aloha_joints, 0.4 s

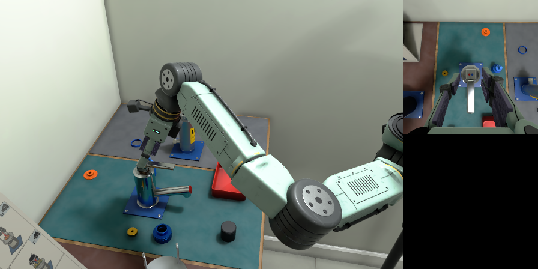R joints -64 100 71 93 -85 -91 137, 814 170 1004, 39 9 -92, 23 -97 0, 45. Torso joints 618. Camera 414 727 1583, 32 -73 -61, -92 -40 0
[-1.112, 1.753, 1.247, 1.617, -1.483, -1.582, 2.390, 0.37, 0.618]

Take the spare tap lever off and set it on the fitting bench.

[-1.106, 1.723, 1.272, 1.619, -1.452, -1.558, 2.390, 0.35, 0.617]
